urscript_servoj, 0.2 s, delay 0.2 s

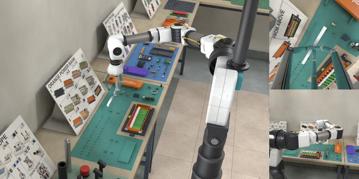R joints 75 52 -83 81 -99 82 27, 575 -291 56, 1 0 -100, -100 -2 -1, 2, tips 0 -12 198, 4 2 199, -5 3 199. Torso joints 405. Base. Camera 65 1356 1227, 20 -81 -55, -96 -27 6
servoj([1.3045, 0.9080, -1.4561, 1.4085, -1.7336, 1.4287, 0.4777])
rq_move(252)
set_thumb([0.000, -0.012, 0.198])
set_index([0.004, 0.002, 0.199])
set_middle([-0.005, 0.003, 0.199])
set_torso([0.405])
set_base([0.000, 0.000, 0.0000])

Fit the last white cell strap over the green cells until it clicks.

servoj([1.2927, 0.9875, -1.4906, 1.7886, -1.7688, 1.4418, 0.7918])
rq_move(251)
set_thumb([0.000, -0.003, 0.195])
set_index([-0.010, -0.006, 0.193])
set_middle([0.008, -0.005, 0.193])
set_base([0.000, 0.000, 0.0001])
